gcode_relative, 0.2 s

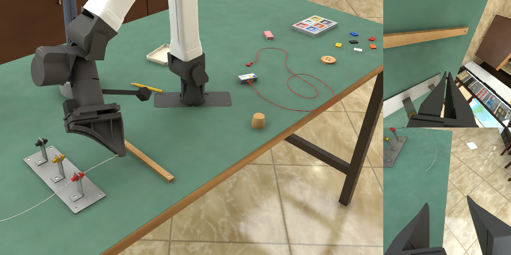R 322 -355 116, 56 53 -63, 79 -59 20, 75. L 332 146 57, 67 21 -71, 57 46 67, 5. Camera 991 253 604, -80 4 -60, 4 100 1

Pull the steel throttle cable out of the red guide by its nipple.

T2 G91 G1 X-15.8 Y39.2 Z8.7 A-1.0 B2.1 C1.2 S0.0
